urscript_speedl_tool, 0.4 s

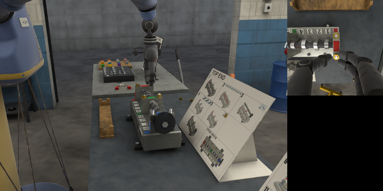R 30 330 1229, 0 100 0, -9 0 100, 18, tips 0 -21 176, 15 19 178, -15 19 178. Base. Camera 513, -1 31 95, 100 2 0

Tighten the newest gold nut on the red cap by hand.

speedl(in_tool([-0.003, 0.003, 0.001, 0.01, 0.00, -1.81]), a=5)
rq_move(225)
set_thumb([0.000, 0.000, 0.000])
set_index([0.000, 0.000, 0.000])
set_middle([0.000, 0.000, 0.000])
set_base([0.000, 0.000, 0.000])
